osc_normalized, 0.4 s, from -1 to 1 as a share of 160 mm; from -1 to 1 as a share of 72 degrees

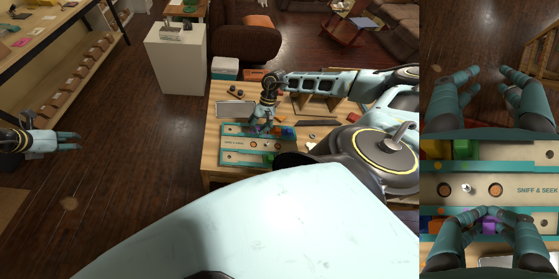R 313 -389 65, -28 19 -94, 53 85 1, 0, tips 19 -10 128, 19 6 127, -19 17 131, -19 -18 130. L 542 300 166, 40 -13 -90, -31 -95 0, 32, tips 19 24 131, 19 -23 131, -19 -24 131, -19 24 131. Base. Camera 110 -31 605, 43 -23 -88, -47 -88 0

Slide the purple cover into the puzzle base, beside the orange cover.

[-0.093, -0.153, -0.004, 0.000, 0.000, 0.000, 0.99, 0.000, 0.000, 0.000, 0.000, 0.000, 0.000, 0.000, 0.000, 0.000, 0.000, 0.000, 0.000, -0.001, -0.002, 0.001, 0.000, 0.000, 0.000, 0.43, 0.000, 0.000, 0.000, 0.000, 0.000, 0.000, 0.000, 0.000, 0.000, 0.000, 0.000, 0.000, 0.000, 0.000, 0.000]
